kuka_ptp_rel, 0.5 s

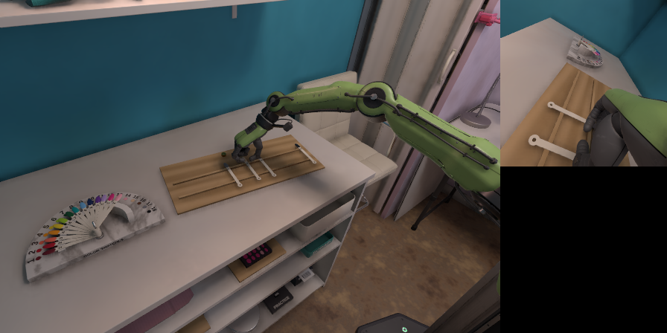R joints -51 114 46 47 115, 486 -656 45, 2 4 -100, 100 2 2, 6, tips 17 31 107, 18 62 108, 6 43 74, -10 40 66. Torso joints 555. Base. Camera 732 70 659, -26 -73 -64, -95 30 4

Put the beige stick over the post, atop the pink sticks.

PTP_REL {A1 0.57, A2 -0.38, A3 0.07, A4 0.27, A5 -0.36}
GRIP(6.0)
SET_base({forward -18.7, left 0.0, turn_left 0.06})
